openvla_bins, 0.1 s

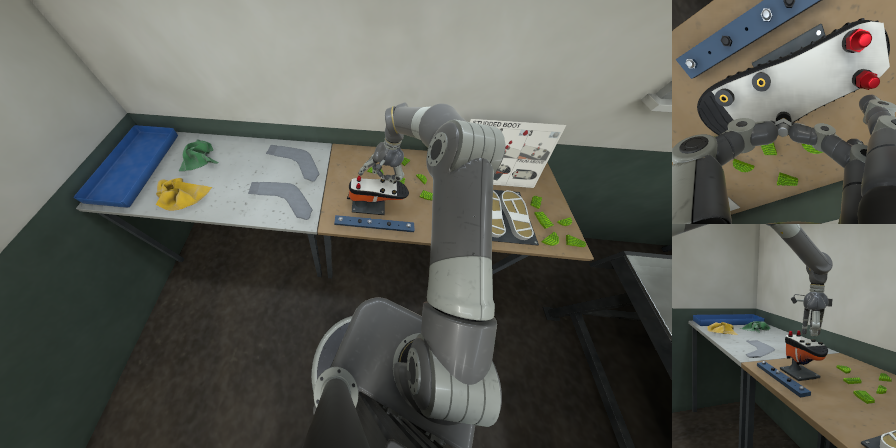R 205 -203 986, 0 50 87, -81 -51 29, 11, tips 0 -19 157, 30 94 177, 0 15 159, -30 95 177. Camera 934, 0 -50 -87

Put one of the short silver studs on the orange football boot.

128 128 130 128 128 128 0 128 128 128 128 128 128 128 128 128 128 128 128
